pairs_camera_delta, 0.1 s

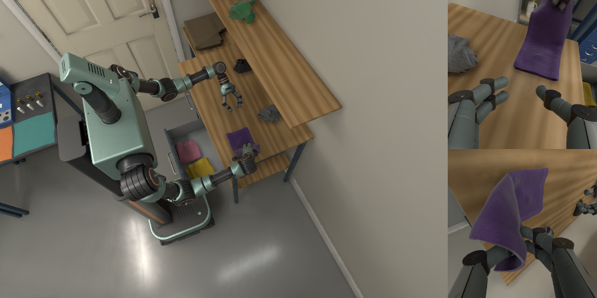R 135 -2 1366, 12 -31 94, -30 -92 -26, 0, tips 0 -12 146, 12 4 146, -12 7 147. L 62 -244 1497, 39 87 31, -82 48 -31, 39, tips 0 28 145, 12 -28 146, -12 -27 147. Base. Camera 2148, -6 -44 -90

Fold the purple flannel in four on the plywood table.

R: position x=+0 y=-1 z=-1 grip=-1 thumb thumb_x=+0 thumb_y=+24 thumb_z=-13 index index_x=+0 index_y=-17 index_z=-9 middle middle_x=+0 middle_y=-20 middle_z=-10 | L: position x=+0 y=-1 z=+0 thumb thumb_x=+0 thumb_y=+0 thumb_z=+0 index index_x=+0 index_y=-1 index_z=+0 middle middle_x=+0 middle_y=+0 middle_z=+0 | base forward=+0 left=+0 turn_left=+0.0
